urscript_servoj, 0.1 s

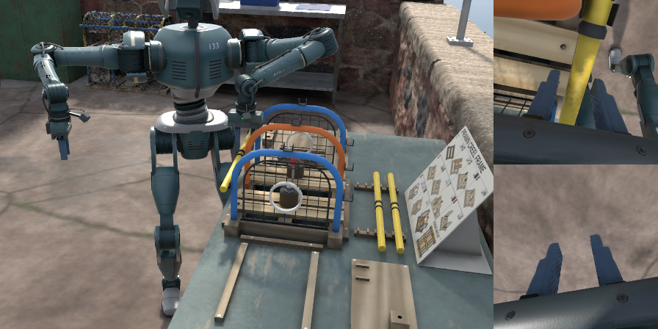R joints 92 108 -103 125 83 -80 -71, 264 -462 121, 2 0 -100, 100 -4 2, 34. L joints 112 37 -120 122 97 -67 57, 362 130 151, -1 0 -100, -38 -92 0, 37. Torso joints 400. Base. Camera 1898 -184 826, -88 19 -43, 20 98 2
servoj([1.5975, 1.8890, -1.8005, 2.1744, 1.4401, -1.3930, -1.2332]) # right
rq_move(177) # right
servoj([1.9471, 0.6420, -2.0883, 2.1366, 1.6904, -1.1741, 0.9998]) # left
rq_move(170) # left
set_torso([0.400])
set_base([0.000, 0.000, 0.0000])

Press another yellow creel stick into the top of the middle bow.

servoj([1.9535, 0.6417, -2.0827, 2.1358, 1.7003, -1.1815, 0.9976]) # left
set_base([0.000, 0.000, -0.0004])
